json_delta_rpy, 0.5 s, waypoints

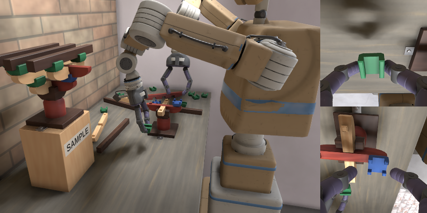R 295 -41 174, -1 26 -97, -100 -2 0, 45, tips 0 -31 145, 0 31 146. L 375 121 90, -26 -1 -97, 4 -100 0, 26, tips 0 20 145, 0 -24 146. Base. Camera 157 892 487, 20 -91 -37, -98 -22 1

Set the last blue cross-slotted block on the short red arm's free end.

{"right": {"position": {"x": 57.3, "y": -108.6, "z": -19.2}, "rotation": {"roll": -5.4, "pitch": -0.1, "yaw": 24.9}, "grip": 0.36, "thumb": {"thumb_x": 0.0, "thumb_y": -0.1, "thumb_z": 0.0}, "index": {"index_x": 0.0, "index_y": 0.5, "index_z": 0.0}}, "left": {"position": {"x": -7.4, "y": -20.4, "z": 36.6}, "rotation": {"roll": -0.2, "pitch": 0.2, "yaw": 33.2}, "grip": 0.09, "thumb": {"thumb_x": 0.0, "thumb_y": -27.2, "thumb_z": -13.6}, "index": {"index_x": 0.0, "index_y": 41.2, "index_z": -21.7}}}
